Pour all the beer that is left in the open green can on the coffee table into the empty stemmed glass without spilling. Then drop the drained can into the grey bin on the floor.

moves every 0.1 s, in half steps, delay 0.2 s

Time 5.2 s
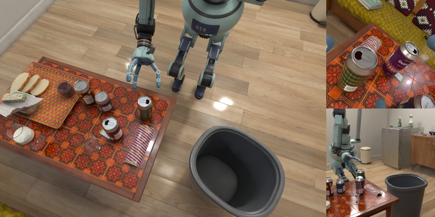C564 R484668358492535407400500508130t500427647i563536647m437536647e506560416

R500524500e502526496
Re504514500
R501502502
hold
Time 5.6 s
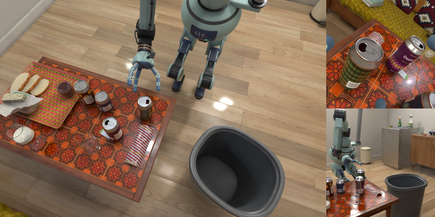C564 R484674358492535407400500508130t500427647i563536647m437536647e506567415

hold
hold
R499518491496498500500
R499536479493496500500t500503500i497498500m503498500
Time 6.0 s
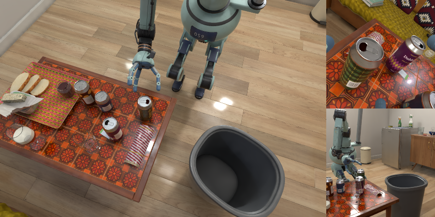C564 R484673358492535407400500508130t500427647i563536647m437536647e506567415

R498558466490494499500t500507501i495497501m505497501
R497570457486494499500t500506500i497499500m503499500
R497572450484494501500i497499499m503499499
R501568445484494501500i498499499m502499499
